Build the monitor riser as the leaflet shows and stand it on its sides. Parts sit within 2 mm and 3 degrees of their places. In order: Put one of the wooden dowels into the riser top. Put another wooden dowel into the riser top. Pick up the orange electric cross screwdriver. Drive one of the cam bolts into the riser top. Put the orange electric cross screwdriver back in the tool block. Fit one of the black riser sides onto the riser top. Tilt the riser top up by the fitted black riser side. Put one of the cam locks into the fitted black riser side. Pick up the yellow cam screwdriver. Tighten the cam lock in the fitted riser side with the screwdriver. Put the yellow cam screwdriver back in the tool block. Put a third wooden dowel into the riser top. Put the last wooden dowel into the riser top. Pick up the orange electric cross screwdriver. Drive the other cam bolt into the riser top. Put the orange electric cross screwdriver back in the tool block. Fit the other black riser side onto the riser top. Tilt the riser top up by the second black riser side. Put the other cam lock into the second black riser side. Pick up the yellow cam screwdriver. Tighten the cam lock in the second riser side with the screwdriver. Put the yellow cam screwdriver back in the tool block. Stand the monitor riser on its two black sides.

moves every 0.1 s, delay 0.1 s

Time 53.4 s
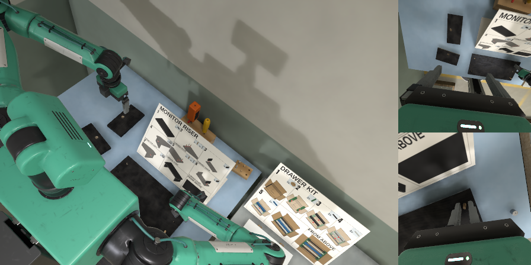C560 R529836338510599508563500423018e586741279 L454753419500600500578500437110e366681444

R501449513499499501540e511474508
R501449522499499501540e509475516
R501451527499499501520e507477520
R501452527499499500500e506477521
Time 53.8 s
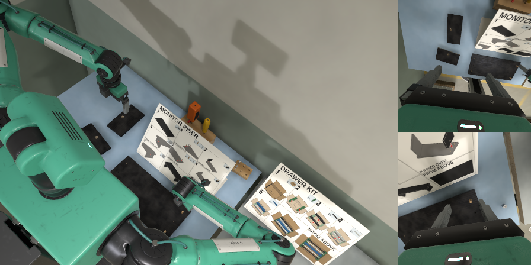C560 R530815347509599508565500424070e590730284 L454753419500600500578500437110e366681444

R501452527499498500500e505477521
R501452527e504477521
R501451527499499501500e503476522
R501452528499499501500e502476522
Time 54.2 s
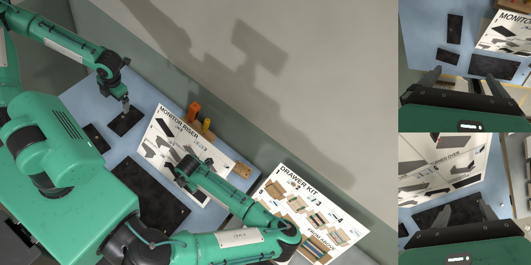C560 R530794359508599507566499425070e592720293 L454753419500600500578500437110e366681444

R501454530499498501500e500477523
R502456533499498501500e498477525
R502461538499498501500e496480528
R503468543499498501500e492483533
